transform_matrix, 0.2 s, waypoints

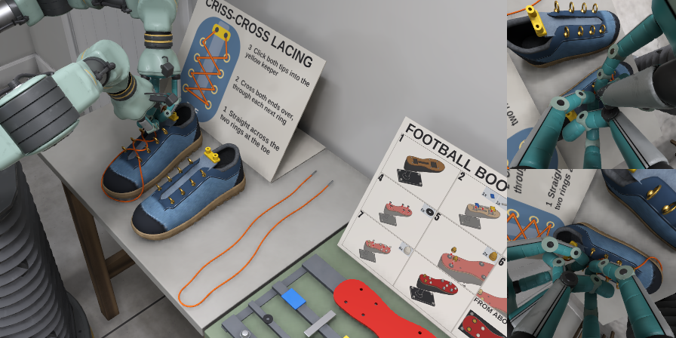R 535 23 143, 35 31 -88, -81 -38 -45, 8, tips 0 24 114, 5 1 145, -6 2 144. L 552 38 140, -17 -42 -89, -82 -44 36, 9, tips 0 -28 100, 4 0 144, -5 0 144. Base. Camera 423 -1027 1000, 22 68 -70, 95 -31 0
right matrix: 0.475 -0.806 0.352 0.535 -0.872 -0.378 0.311 0.023 -0.118 -0.455 -0.883 0.143; gripper: 0.008; thumb: 0.000 0.024 0.114; index: 0.005 0.001 0.145; middle: -0.006 0.002 0.144
left matrix: 0.546 -0.821 -0.168 0.552 -0.794 -0.442 -0.418 0.038 0.269 0.362 -0.893 0.140; gripper: 0.009; thumb: 0.000 -0.028 0.100; index: 0.004 0.000 0.144; middle: -0.005 0.000 0.144
base: 0.000 0.000 0.000

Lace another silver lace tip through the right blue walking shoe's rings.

right matrix: 0.475 -0.806 0.353 0.536 -0.872 -0.378 0.312 0.024 -0.118 -0.456 -0.882 0.143; gripper: 0.016; thumb: 0.000 0.024 0.115; index: -0.013 -0.002 0.133; middle: 0.010 -0.003 0.135
left matrix: 0.548 -0.817 -0.179 0.551 -0.795 -0.442 -0.417 0.037 0.262 0.370 -0.891 0.139; gripper: 0.007; thumb: 0.000 -0.027 0.099; index: -0.001 -0.004 0.140; middle: 0.003 -0.003 0.139
